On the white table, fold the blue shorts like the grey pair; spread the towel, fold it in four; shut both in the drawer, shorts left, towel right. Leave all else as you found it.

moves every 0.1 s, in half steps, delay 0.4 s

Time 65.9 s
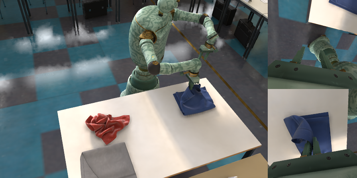C544 R620803564502600494468506594007e549745550 L660802654483598494407482468051e667750730

R490512533481500493500
R490512533480500492500
R489514531480500492500
R490516528481500493500
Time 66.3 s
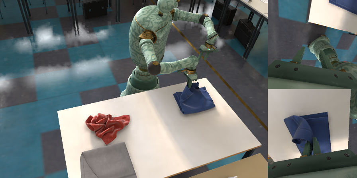C544 R618805569506598483468518593007e549745550 L660802654483598494407482468051e667750730

R490520528481500493500
R490522528481500493500e537498509
R490526526479500494500e543490509
R491526526479500494500e558476517
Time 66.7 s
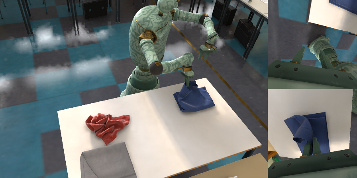C544 R616808576511594469469533589007e551746551 L660802654483598494407482468051e667750730

R491528526481500493500e572456527
R493528525481500493500e586442540
R490528522481500493500e595442556
R490528520481500493500e596452564
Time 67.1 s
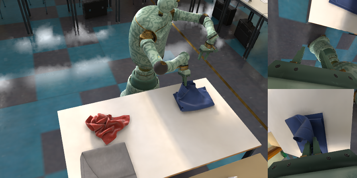C544 R614813581515588456471547583007e559746553 L660802654483598494407482468051e667750730

R493526517481500493500e588472566
R494524514484502495500e578486565
R495520510489502497500e557492553
R496512508493500498500e534496535
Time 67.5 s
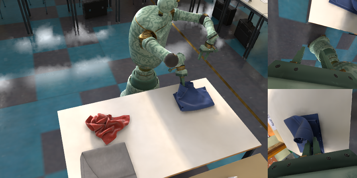C544 R613819586520580443474560576007e576736560 L660802654483598494407482468051e667750730

Re517498520
hold
R498500501500500500500
hold
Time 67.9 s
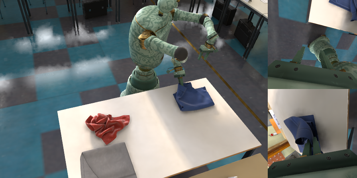C544 R612824588522573435476569569007e592732573 L660802654483598494407482468051e667750730

hold
hold
hold
hold
R499500503
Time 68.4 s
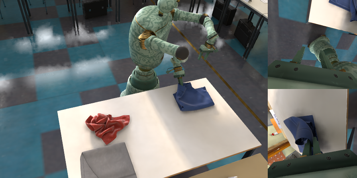C544 R612824588523572435477569568007e594732576 L660802654483598494407482468051e667750730

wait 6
R497500503
R497502505497500499500
R497504509
R495506512497500499500
R494506513496500499500
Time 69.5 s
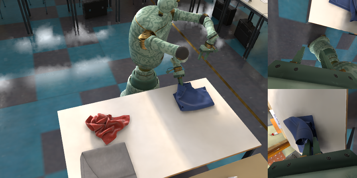C544 R612825589523572435476569568007e595732576 L660802654483598494407482468051e667750730

R495506512e521504527
R497504509497502499500e514504519
R496502508e508506512
hold
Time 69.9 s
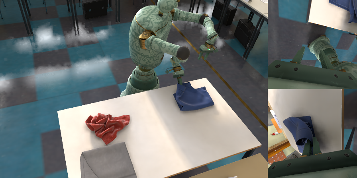C544 R611826591523571433477571567007e597733578 L660802654483598494407482468051e667750730

hold
hold
hold
hold
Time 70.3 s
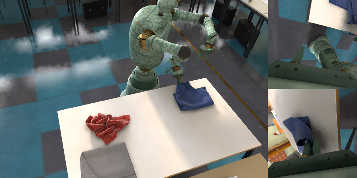C544 R610827592523569432478572566007e600735582 L660802654483598494407482468051e667749730

hold
R500498500500500500505
hold
hold
R499500503
R499500503500500500510
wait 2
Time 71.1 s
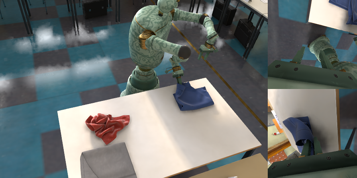C544 R610827592523570432478572566012e600734582 L660802654483598494407482468051e667750730

R498496501503500501500
R499494504507498502503
R497494509512498505500
R495496512516500505504
